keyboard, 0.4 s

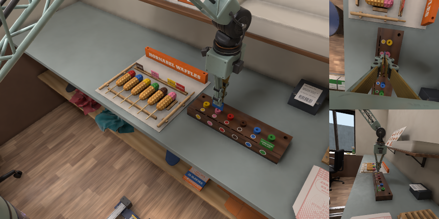R 167 712 690, -1 100 0, 65 0 76, 1. Camera 1622, -5 74 67, 100 7 0

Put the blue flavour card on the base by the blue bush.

> d62 f5 s72 x1
